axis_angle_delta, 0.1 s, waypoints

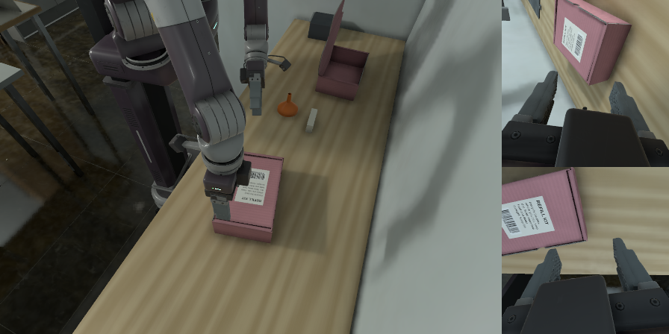R 372 -496 212, 0 0 -100, 6 -100 0, 70. L 348 -164 165, 21 -80 -57, -7 57 -82, 70. Base. Camera 492 -773 714, -15 58 -80, 97 26 0

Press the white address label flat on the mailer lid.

done
